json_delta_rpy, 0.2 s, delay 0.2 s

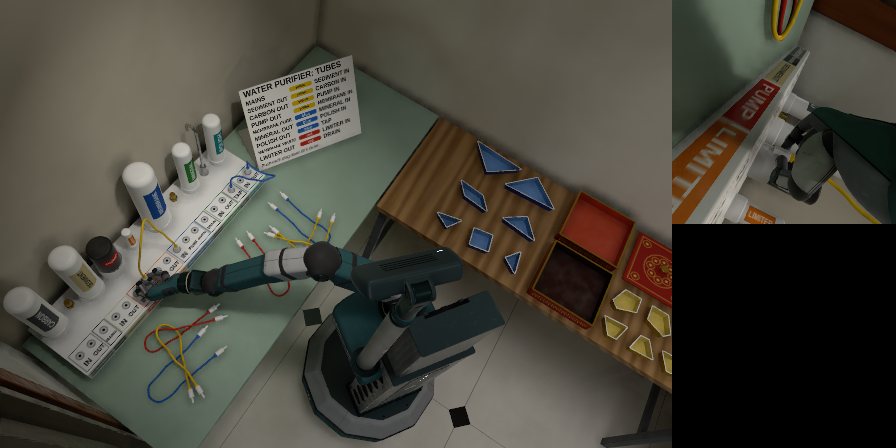R 404 704 85, 84 45 -31, -45 89 6, 2, tips 17 34 106, 19 57 108, 7 45 62. Base. Camera -260 534 1580, 38 -26 -89, -37 -92 11

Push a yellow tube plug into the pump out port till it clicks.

{"arm": {"position": {"x": -1.1, "y": 0.3, "z": -1.1}, "grip": 0.00}}
